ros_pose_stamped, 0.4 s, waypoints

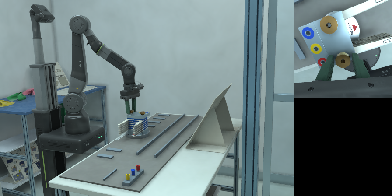R 386 64 147, 0 0 -100, -26 -97 0, 37. Base. Camera 1189 -1470 585, -41 89 -21, 91 41 -4
pose: {position: {x: 0.3862, y: 0.0639, z: 0.1473}, orientation: {x: 0.992, y: -0.129, z: 0.002, w: 0.001}}
gripper: {position: 0.0370}
base: {forward: 0.0000, left: 0.0000, turn_left: 0.000}

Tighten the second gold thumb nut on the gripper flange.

pose: {position: {x: 0.3853, y: 0.0640, z: 0.1471}, orientation: {x: 0.991, y: -0.131, z: 0.002, w: 0.001}}
gripper: {position: 0.0000}
base: {forward: 0.0002, left: -0.0005, turn_left: 0.001}
